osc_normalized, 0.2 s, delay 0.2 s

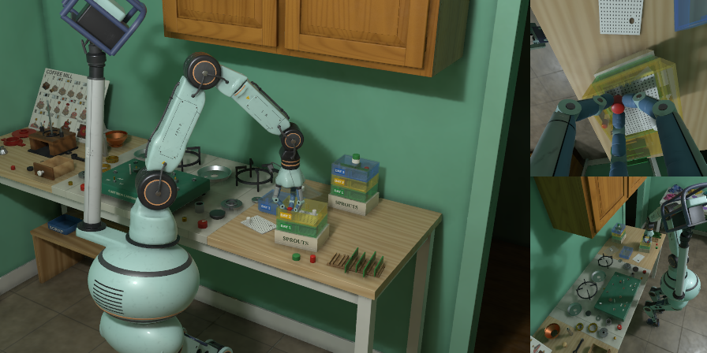R 284 -284 121, 0 -1 -100, 72 -70 0, 15, tips 0 -16 146, 13 7 146, -14 9 146. Base. Camera -1435 -1264 1116, 77 48 -41, 53 -85 0

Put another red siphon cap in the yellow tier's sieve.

[0.000, 0.000, 0.000, 0.000, 0.000, 0.000, 0.73, 0.000, 0.000, 0.000, 0.016, 0.007, 0.002, 0.000, 0.000, 0.000, 0.000, 0.000, 0.000]
